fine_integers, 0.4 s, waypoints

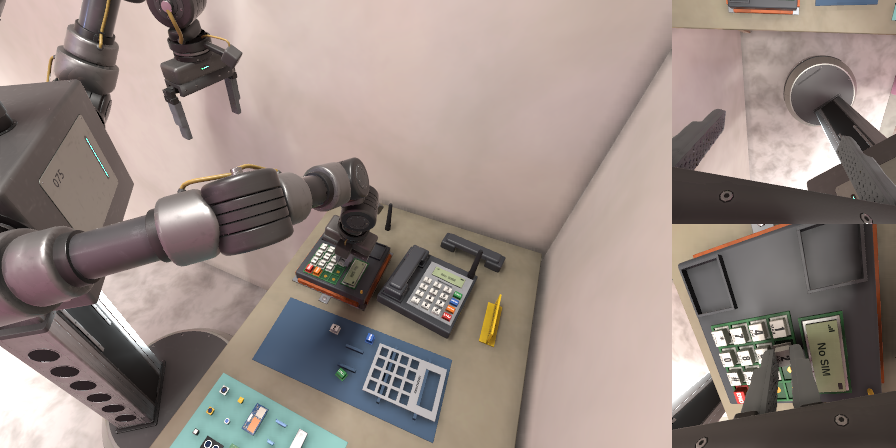R 612 -62 63, -11 20 -97, 78 -59 -21, 13. L 375 71 394, 0 0 -100, -76 -65 0, 110. Base. Camera 495 -614 754, 12 69 -71, 98 -19 -1
61221,-6163,6312,-26144,-12784,178,1328,37529,7061,39444,-28539,13090,26,11000,0,0,0

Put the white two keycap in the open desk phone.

61262,-6341,5704,-26210,-12816,234,1128,37549,7035,39437,-28537,13090,31,11000,-2,0,1
